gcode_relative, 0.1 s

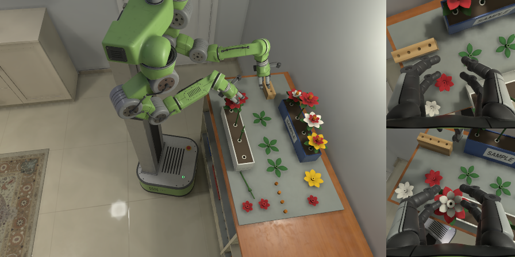R 411 62 222, 48 39 -78, 63 -77 0, 36, tips 18 -26 146, 18 25 146, -18 28 146, -18 -28 146. L 566 184 215, 34 -1 -94, -4 -100 0, 40, tips 18 28 147, 18 -28 147, -18 -28 147, -18 28 147. Base. Camera 301 -872 1314, -7 53 -85, 99 16 2

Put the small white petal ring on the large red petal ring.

T1 G91 G1 X0.3 Y0.3 Z-2.2 A0.0 B0.0 C0.0 S35.4
T2 G91 G1 X0.0 Y0.0 Z0.0 A0.0 B0.0 C0.0 S39.3
